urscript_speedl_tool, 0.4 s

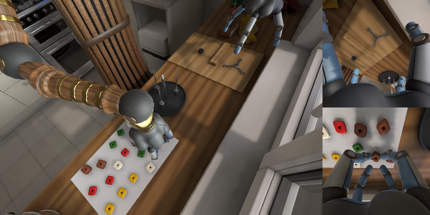R -92 575 180, 0 100 0, 99 0 13, 41, tips 0 -31 179, 30 0 179, 0 30 179, -30 0 179. L 344 439 610, 0 100 0, 80 0 -60, 195, tips 0 111 179, 145 0 158, 0 -109 179, -142 0 161. Camera 637, -10 86 51, 99 11 0

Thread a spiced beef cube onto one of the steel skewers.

speedl(in_tool([-0.001, 0.000, 0.048, 0.01, 0.00, -0.06]), a=5) # right
rq_move(201) # right
set_thumb([0.000, 0.000, 0.000]) # right
set_index([0.000, 0.000, 0.000]) # right
set_middle([0.000, 0.000, 0.000]) # right
set_ring([0.000, 0.000, 0.000]) # right
speedl(in_tool([0.000, 0.000, 0.000, 0.00, 0.00, 0.00]), a=5) # left
rq_move(0) # left
set_thumb([0.000, -0.005, 0.001]) # left
set_index([0.000, 0.000, 0.000]) # left
set_middle([0.000, 0.000, 0.000]) # left
set_ring([0.000, 0.000, 0.000]) # left
